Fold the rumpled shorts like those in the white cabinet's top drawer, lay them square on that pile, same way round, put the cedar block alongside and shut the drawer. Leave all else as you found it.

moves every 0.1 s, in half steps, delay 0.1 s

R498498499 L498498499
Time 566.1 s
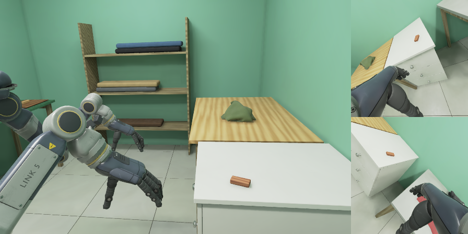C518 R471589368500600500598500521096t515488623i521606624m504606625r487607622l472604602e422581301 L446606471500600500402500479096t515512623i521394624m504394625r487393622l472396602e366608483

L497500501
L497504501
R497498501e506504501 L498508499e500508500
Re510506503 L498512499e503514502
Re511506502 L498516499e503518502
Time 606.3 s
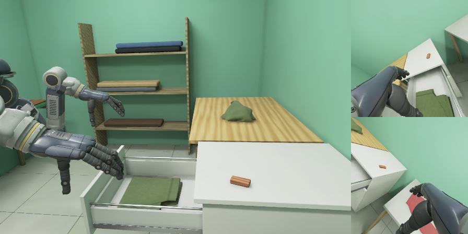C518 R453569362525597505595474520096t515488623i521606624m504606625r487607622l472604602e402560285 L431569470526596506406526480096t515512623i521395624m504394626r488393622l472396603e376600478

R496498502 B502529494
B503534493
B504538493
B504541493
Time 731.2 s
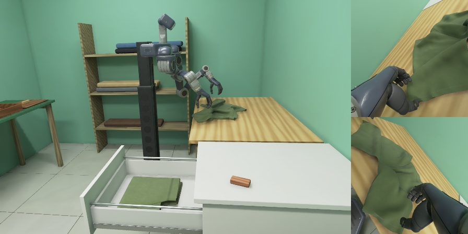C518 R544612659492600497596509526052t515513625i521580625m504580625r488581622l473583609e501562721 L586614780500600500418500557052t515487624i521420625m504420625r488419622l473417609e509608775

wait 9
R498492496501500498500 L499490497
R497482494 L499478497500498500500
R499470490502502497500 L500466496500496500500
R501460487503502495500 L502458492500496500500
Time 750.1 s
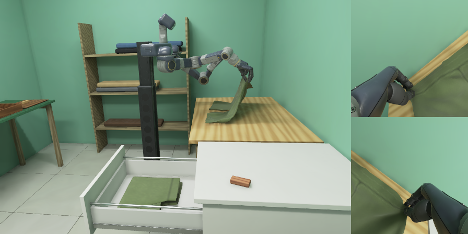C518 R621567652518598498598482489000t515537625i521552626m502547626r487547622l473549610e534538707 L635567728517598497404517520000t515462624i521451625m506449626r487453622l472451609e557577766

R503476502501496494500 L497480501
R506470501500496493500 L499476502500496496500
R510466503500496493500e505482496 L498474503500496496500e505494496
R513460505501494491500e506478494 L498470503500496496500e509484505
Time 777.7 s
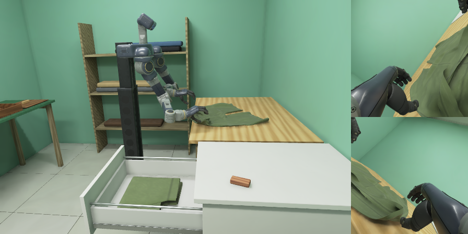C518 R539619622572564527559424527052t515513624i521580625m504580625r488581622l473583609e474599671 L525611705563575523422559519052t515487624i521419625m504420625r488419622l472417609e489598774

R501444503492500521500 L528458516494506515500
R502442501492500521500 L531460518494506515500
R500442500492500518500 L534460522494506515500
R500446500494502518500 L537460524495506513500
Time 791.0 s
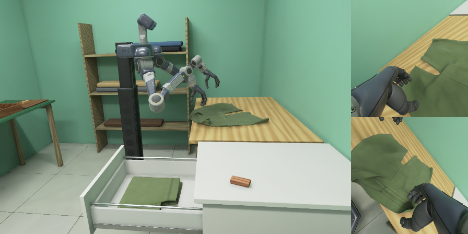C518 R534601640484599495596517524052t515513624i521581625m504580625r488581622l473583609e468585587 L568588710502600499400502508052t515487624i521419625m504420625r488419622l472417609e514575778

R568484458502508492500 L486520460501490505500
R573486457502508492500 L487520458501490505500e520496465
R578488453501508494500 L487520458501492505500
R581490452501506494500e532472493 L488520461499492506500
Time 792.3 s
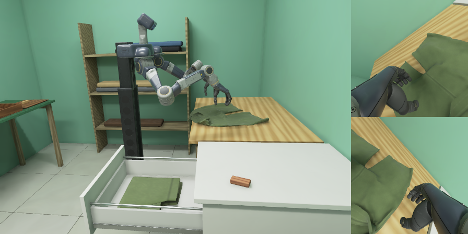C518 R569597619492600499599508514052t515513624i521581625m504580625r488581622l473583609e482574586 L562597692493600500400493494052t515487624i521419625m504420625r488419622l472417609e521575761

hold
R498498503 L498498503
R497498505
L498498503
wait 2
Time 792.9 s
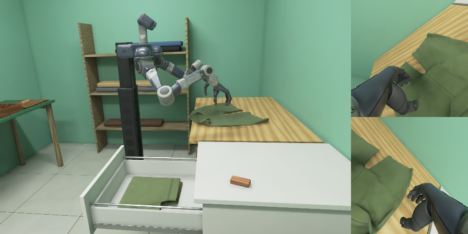C518 R569597620492600499599508514052t515513624i521581625m504580625r488581622l473583609e482574586 L562597692493600500400493494052t515487624i521419625m504420625r488419622l472417609e521575761

hold
B505501503
B515504507
B526507512
B534510517
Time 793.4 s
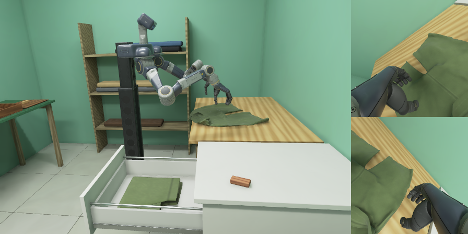C518 R573597622493600499599507515052t515513624i521581625m504580625r488581622l473583609e490574588 L566596694493600500400493493052t515487624i521419625m504420625r488419622l472417609e526575764

R507502504500500500500 B541512521
B547513523
L496498502 B550513525
B550514525
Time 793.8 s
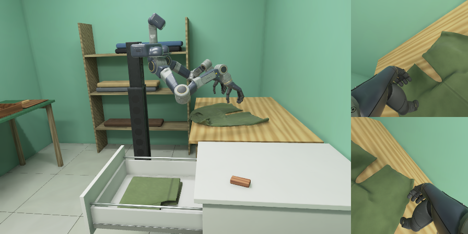C518 R595597633493600499598507521052t515513624i521581625m504580625r488581622l473583609e510574593 L583597705493600499401493487052t515487624i521419625m504420625r488419622l472417609e537575771

B548513524
B544512522
B537510519
B529508515
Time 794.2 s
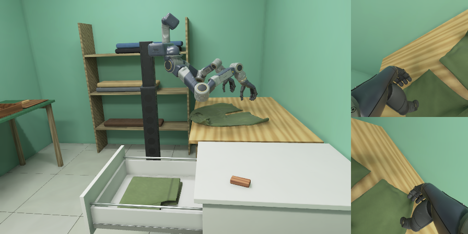C518 R621597648493600498596507528052t515513624i521581625m504580625r488581622l473583609e538574602 L604597720493600499402493480052t515487624i521419625m504420625r488419622l472417609e552575782

B520506510
B510503505
hold
hold
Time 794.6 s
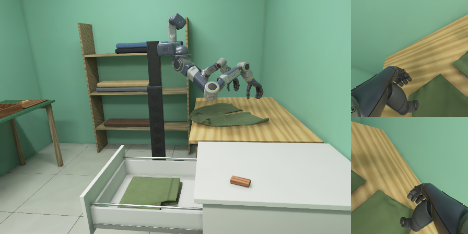C518 R632597657493600498595507531052t515513624i521581625m504580625r488581622l473583609e551574607 L612597727493600498403493477052t515487624i521419625m504420625r488419622l472417609e559575787

hold
hold
hold
hold
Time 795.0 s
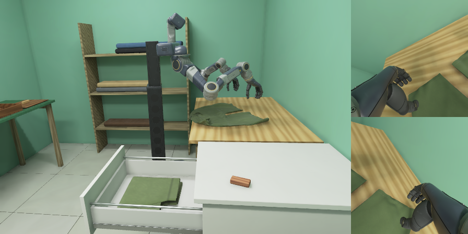C518 R631597656493600498595507531052t515513624i521581625m504580625r488581622l473583609e551574608 L612597726493600498403493477052t515487624i521419625m504420625r488419622l472417609e559575787

hold
hold
hold
R502504501 L502504501
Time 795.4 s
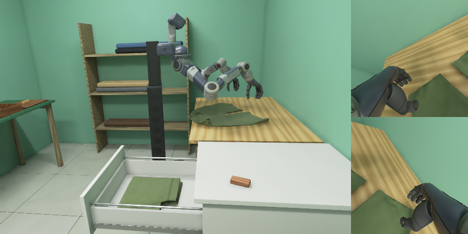C518 R631597656493600498595507531052t515513624i521581625m504580625r488581622l473583609e551574608 L612597727493600498403493477052t515487624i521419625m504420625r488419622l472417609e559575787

R505510503 L504512500
R509518505 L507520500
R513524505 L509524501
R515530506 L512530500
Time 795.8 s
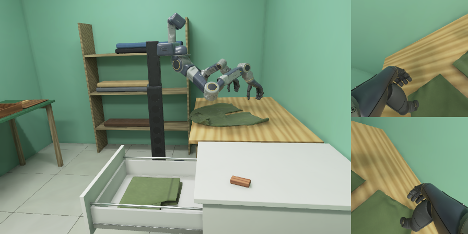C518 R633600656493600498595507531052t515513624i521581625m504580625r488581622l473583609e551575608 L613600726493600498403493477052t515487624i521419625m504420625r488419622l472417609e559576787

R517534507 L513536501
R515538506 L513540501
R514540504 L513538501
R513538505 L510538499
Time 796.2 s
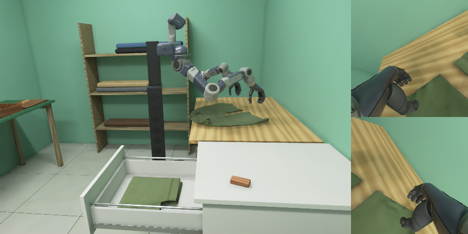C518 R637607658493600498595507531052t515513624i521581625m504580625r488581622l473583609e552577611 L616607726493600499403493477052t515487624i521419625m504420625r488419622l472417609e557579786

R511538504 L507540500e493508500
R510538503 L506540501
R507540504 L506540501
R502540504e497510505 L503540499
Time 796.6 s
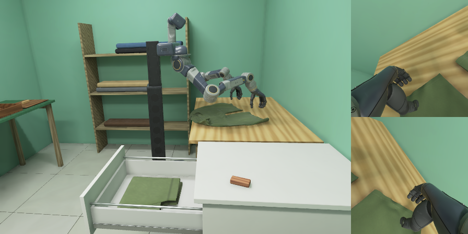C518 R640617658493600498595507531052t515513624i521581625m504580625r488581622l473583609e552581615 L619617726493600498403493477052t515487624i521419625m504420625r488419622l472417609e554582786

R502540501e497508505 L502538501
R500538500 L499540502
R499538502 L499540502
R497534501 L497534501
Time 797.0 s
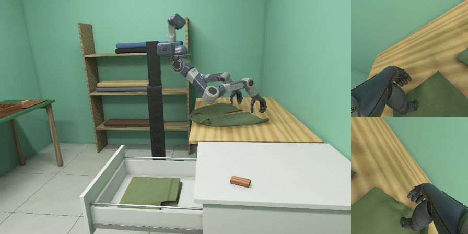C518 R641625658493600498595507531052t515513624i521581625m504580625r488581622l473583609e551582615 L620625726493600498403493477052t515487624i521419625m504420625r488419622l472417609e552584785

R497530501 L497528501
R497522501 L497520501
R497514501 L497514501
R497506501 L499506502
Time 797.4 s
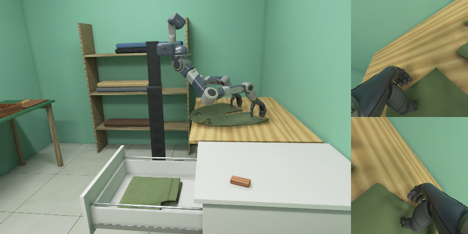C518 R641633659493600498595507531052t515513624i521581625m504580625r488581622l473583609e549585617 L620632726493600498403493477052t515487624i521419625m504420625r488419622l472417609e550587784

hold
hold
hold
Rt500506500i500495500m500495500r500495500l500496500 Lt500494500i500505500m500505500r500505500l500505500
hold
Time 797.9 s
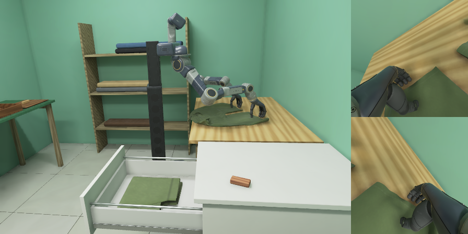C518 R641633659493600498595507531050t515514624i521580625m504579625r488580622l473582609e549585617 L620633726493600498403493477051t515486624i521420625m504420625r488420622l472418609e550587784

Ri500495500m500495500r500495500l500496500 Li500505500m500505500r500505500l500505500
Rt500504500i500495500m500495500r500494500l500496500 Lt500496500i500505500m500505500r500505500l500505500
Rt500504500i500495500m500495500r500494500l500496500 Lt500497500i500505500m500505500r500505500l500505500
Rt500504500i500495500m500495500r500494500l500496500 Lt500497500i500505500m500505500r500505500l500505500
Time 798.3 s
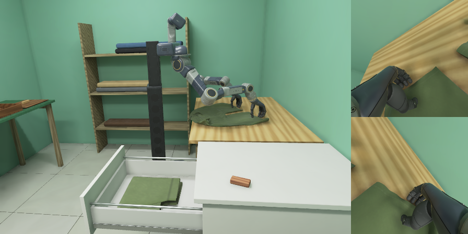C518 R641633659493600498595507531039t515519624i521573625m504573625r488573622l473577609e549585617 L620633726493600498403493477039t515480624i521426625m504427625r488426622l472425609e550587784

Rt500504500i500495500m500495500r500494500l500495500 Lt500497500i500505500m500505500r500505500l500505500
R497502501t500504500i500495500m500495500r500494500l500495500 Lt500497500i500505500m500505500r500505500l500505500
R497504501t500505500i500495500m500495500r500494500l500495500 Lt500497500i500505500m500505500r500505500l501505500
R497506501t500505500i500495500m500495500r500494500l500495500 Lt500496500i500505500m500505500r500505500l501505500
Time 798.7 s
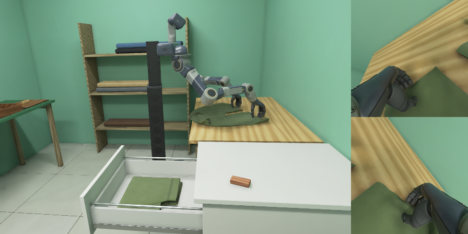C518 R641634659493600498595507531027t515525625i521567625m504566625r488565622l473570609e549585617 L620633726493600498403493477028t515477624i521433625m504434625r488433622l472432609e550587784

R497506501t500505500i500495500m500495500r500494500l500495500 L497500501t500496500i500505500m500505500r500505500l500505500
R497508501t500505500i500494500m500495500r500494500l500495500 Lt500496500i500505500m500505500r500505500l500505500
Rt500505500i500494500m500495500r500494500l500495500 L498502499t500496500i500505500m500505500r500505500l500505500
Rt500505500i500493500m500495500r500494500l500495500 Lt500496500i500505500m500505500r500505500l500505500
